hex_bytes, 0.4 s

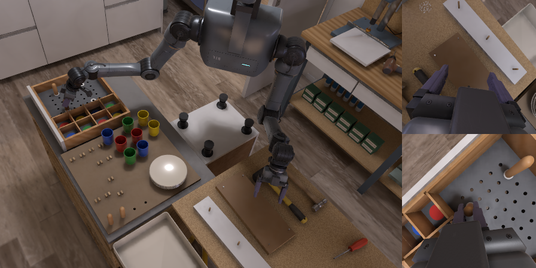R -564 1361 1234, -43 90 -5, -11 0 99, 21. L 418 1227 672, -12 87 -49, -98 0 22, 94. Camera 1443, 9 78 62, 99 -11 0

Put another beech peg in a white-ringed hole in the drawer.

7EB7E880E800800800FF0800801800800800800000
